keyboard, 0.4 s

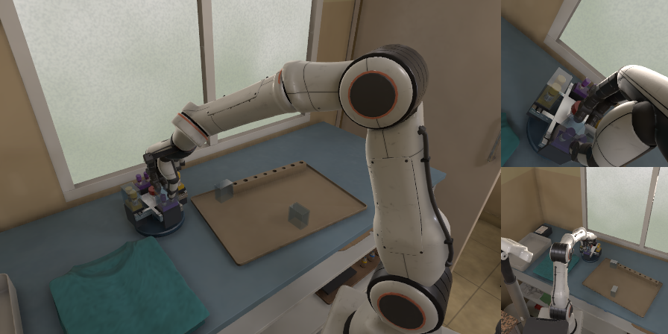R -239 542 764, -5 100 6, -67 -7 74, 30, tips 20 42 176, 34 92 178, 9 93 178, -14 61 79, -31 59 72. Base. Camera 709, 1 52 85, 100 -1 0

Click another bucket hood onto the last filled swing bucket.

> d1 f9 x15
